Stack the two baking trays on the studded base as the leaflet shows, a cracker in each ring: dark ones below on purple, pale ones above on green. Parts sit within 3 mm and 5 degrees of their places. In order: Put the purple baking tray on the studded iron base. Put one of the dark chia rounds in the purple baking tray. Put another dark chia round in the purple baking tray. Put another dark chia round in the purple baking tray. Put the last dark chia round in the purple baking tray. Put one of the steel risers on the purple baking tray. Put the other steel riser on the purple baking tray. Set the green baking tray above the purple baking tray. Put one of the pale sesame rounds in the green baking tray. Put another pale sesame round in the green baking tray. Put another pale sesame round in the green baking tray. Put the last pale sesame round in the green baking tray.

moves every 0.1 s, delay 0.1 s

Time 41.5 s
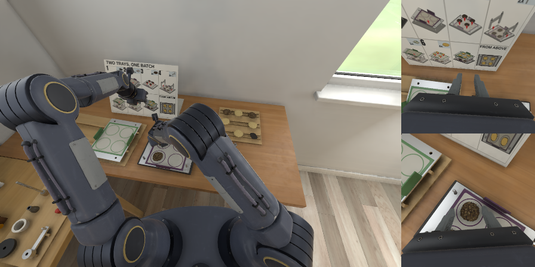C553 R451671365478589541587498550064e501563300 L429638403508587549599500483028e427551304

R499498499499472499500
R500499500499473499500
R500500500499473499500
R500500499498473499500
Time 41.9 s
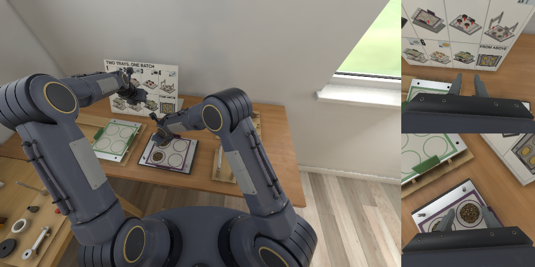C553 R450671366465590526555498584064e521567318 L429638403508587549599500483028e426551304

R501499499498473499500
R501499499499472499500
R501501499499474499500
R501502500499477499500
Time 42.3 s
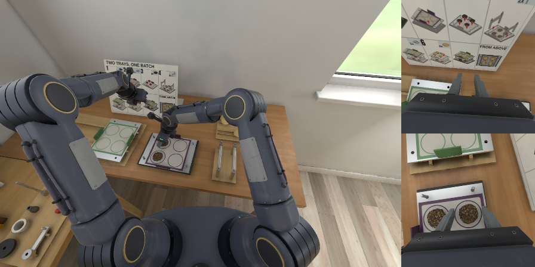C553 R450671366459591508517499599064e532578328 L429638403508587549599500483028e426551304

R502501500499486500500
hold
hold
hold
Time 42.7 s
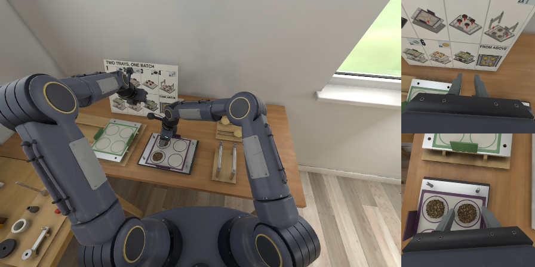C553 R450671366459591499499500600064e534581330 L429638403508587549599500483028e426551304

hold
R500503497
R500506496
R501506496
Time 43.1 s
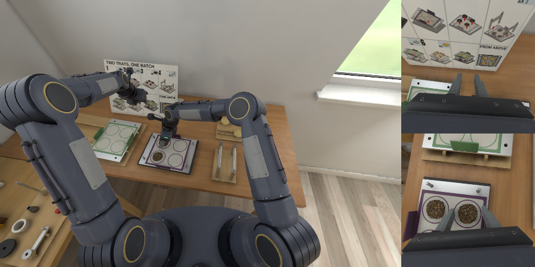C553 R450673365459591499500500600064e533582330 L429638403508587549599500483028e426551304

R501504498
hold
hold
R501499499
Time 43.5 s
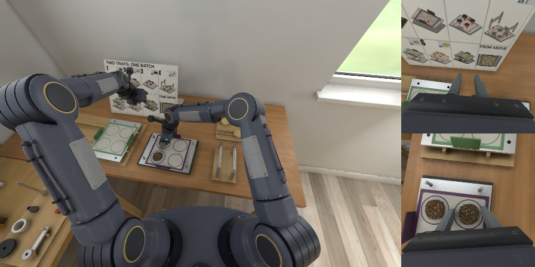C553 R450674365459591500500500600064e533582330 L429638403508587549599500483028e426551304

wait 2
R501499497
R501499495
R501499495
R501499495
hold
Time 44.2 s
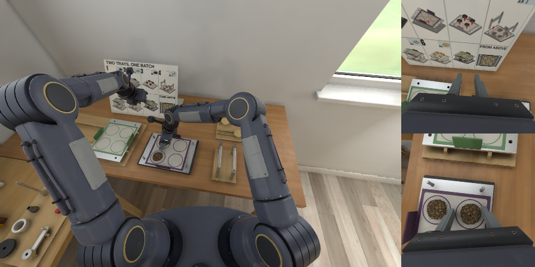C553 R450674363459591500500500600064e533581330 L429638403508587549599500483028e426551304

hold
hold
R509487500500501500500
R520476503500502500500
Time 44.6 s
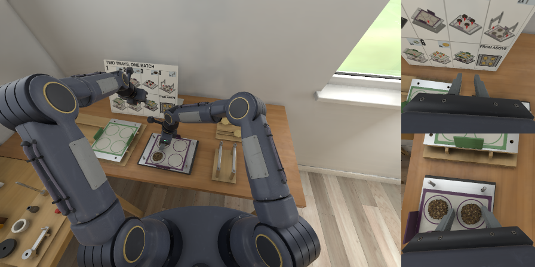C553 R451672363459591500500500600064e535580329 L429638403508587549599500483028e426551304

R533473509501507500500e529480495
R544477514501513500500
R549482518501518501500
R549487520501521501500
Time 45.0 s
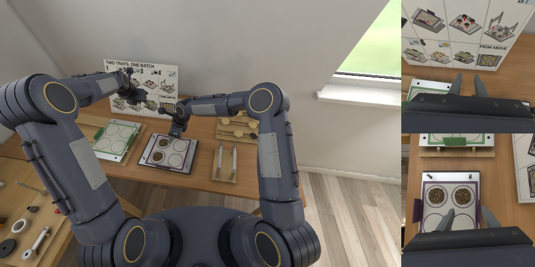C553 R468662369459591509518499598064e548569326 L429638403508587549599500483028e426551304

R550490521501522501500
R551492521501522501500
R550495521501521501500
R551496521502521501500
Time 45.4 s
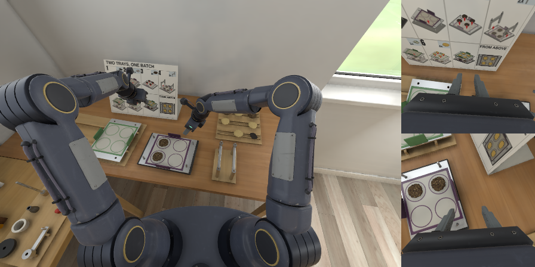C553 R490659379463590523549498587064e558562320 L429638403508587549599500483028e426551304

R553496522502522501500
R551497522501522501500
R550498522501521501500
R552498522502522501500
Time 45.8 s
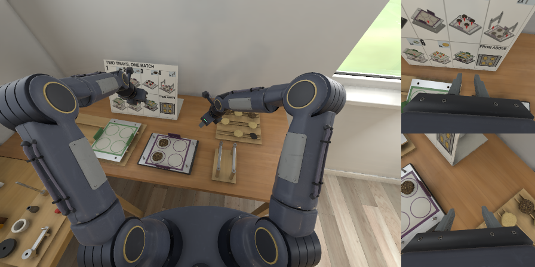C553 R512658389471589536575498566064e563558316 L429638403508587549599500483028e426551304

R553499522502522501500
R552500522501522501500
R553500522501522500500
R551501520502521500500
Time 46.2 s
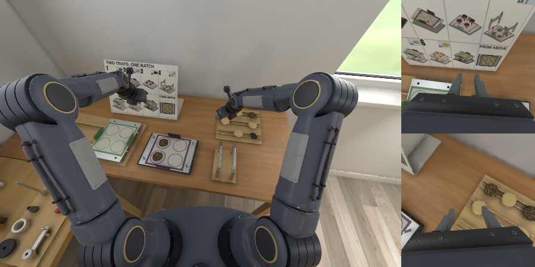C553 R535658399484588545592498538064e565557314 L429638403508587549599500483028e426551304

R552501520502522501500
R552502520501522501500
R553503521501522501500
R550505520502521501500
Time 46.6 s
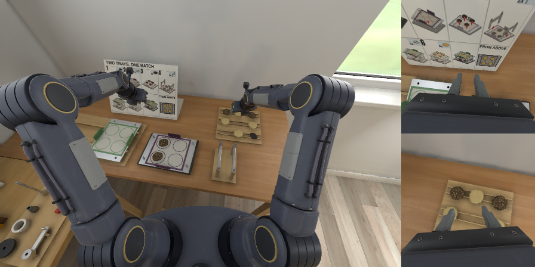C553 R555659407496587549600499510064e566559316 L428638403508587549599500483028e426551304

R549508519502518500500
R546511517501514500500
R534514512501509500500
R520516506
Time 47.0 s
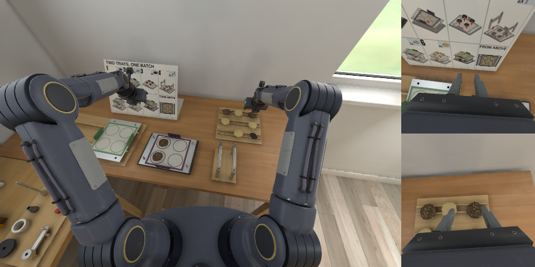C553 R577665415508586550599500484064e568568322 L428638403508587549599500483028e426551304

R508510502
R502503500500500500500
hold
hold
hold
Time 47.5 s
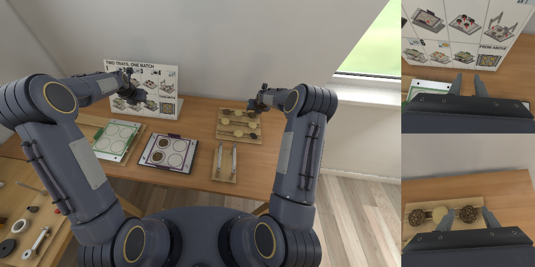C553 R579668416509586550599500483064e569570324 L428638403508587549599500483028e426551304

R499507500
R499516500
R500518499
R500514499
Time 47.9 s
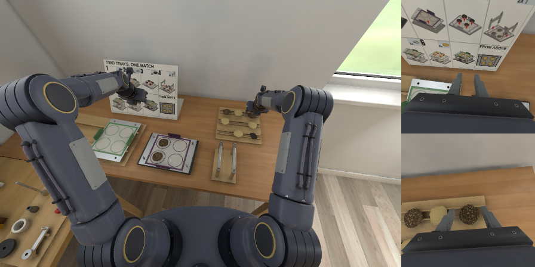C553 R579673416509586550599500483064e569573325 L428638403508587549599500483028e426551304

R500507499
hold
hold
R499499499500500500497
R499499499500500500496
